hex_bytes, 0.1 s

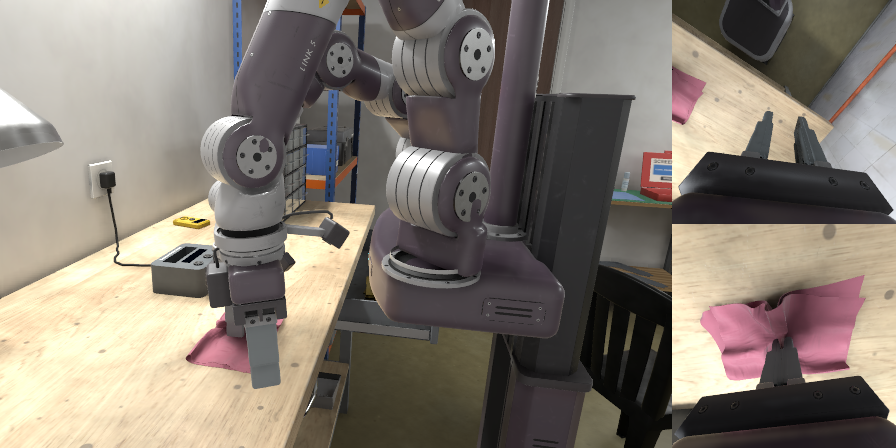R -154 389 713, 0 100 1, -10 1 -100, 3. L -66 278 433, 8 100 2, 23 0 -97, 32. Base. Camera 562, 1 27 96, 100 -4 0

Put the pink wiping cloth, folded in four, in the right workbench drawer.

8017FA79D800800800FFF8087FE7FD800800800A92800800800
